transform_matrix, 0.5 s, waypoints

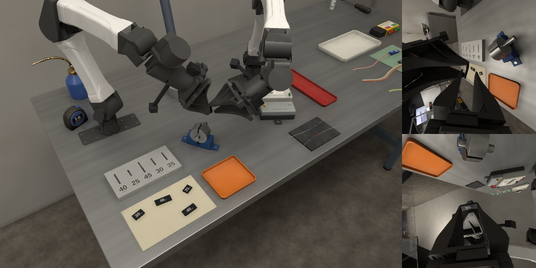R 306 -80 174, 35 73 -59, -91 42 -1, 34. L 315 -53 173, -17 -82 -54, 23 50 -84, 27. Camera 870 -440 731, -61 37 -70, 52 85 1
right matrix: -0.242 -0.907 0.345 0.306 -0.533 0.421 0.734 -0.080 -0.811 -0.006 -0.585 0.174; gripper: 0.034
left matrix: -0.957 0.231 -0.174 0.315 0.270 0.497 -0.825 -0.053 -0.104 -0.836 -0.538 0.173; gripper: 0.027

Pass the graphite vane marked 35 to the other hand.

right matrix: -0.242 -0.907 0.345 0.306 -0.533 0.421 0.734 -0.080 -0.811 -0.006 -0.585 0.173; gripper: 0.031
left matrix: -0.957 0.233 -0.174 0.316 0.269 0.475 -0.838 -0.057 -0.113 -0.848 -0.517 0.177
